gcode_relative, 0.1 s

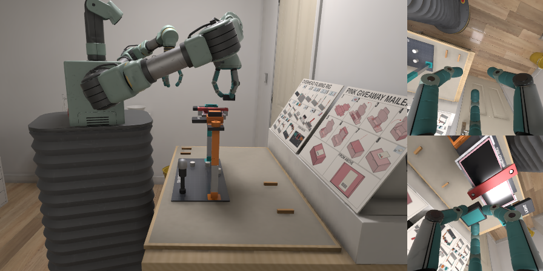R 480 -115 337, 2 0 -100, -19 98 0, 32, tips 0 -24 146, 20 11 146, -22 13 146. L 355 358 337, 0 0 -100, -53 85 0, 53, tips 0 35 146, 29 -18 146, -29 -17 146. Base. Camera 73 -1110 455, 29 92 -25, 95 -30 1

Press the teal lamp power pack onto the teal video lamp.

T1 G91 G1 X-7.5 Y22.3 Z-1.0 A0.0 B0.0 C0.0 S17.5
T2 G91 G1 X0.0 Y0.0 Z0.0 A0.0 B0.0 C0.0 S52.8
